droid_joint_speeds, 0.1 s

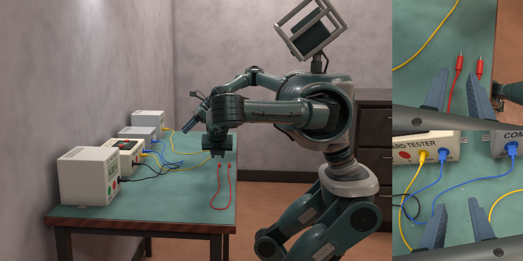R joints 106 59 -111 124 -129 55 68, 517 -197 906, 69 16 -71, 21 -98 -1, 30. L joints 99 33 -114 119 -86 25 -8, 369 -43 847, 2 -71 -70, -100 -3 0, 26. Torso joints 289. Base. Camera 286 1344 1280, 12 -96 -24, -99 -12 -1

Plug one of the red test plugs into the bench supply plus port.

[0.00, 0.00, 0.00, 0.01, 0.00, 0.01, 0.01, 0.73, -0.13, -0.32, -0.08, -0.17, -0.42, -0.15, 0.41, 0.77, 0.000, 0.000, 0.000, 0.00]
